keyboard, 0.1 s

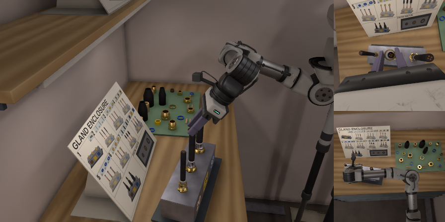R 70 465 722, -57 82 4, 7 0 100, 30. Base. Camera 708, -1 49 87, 100 1 0

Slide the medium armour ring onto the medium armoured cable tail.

> f5 x30
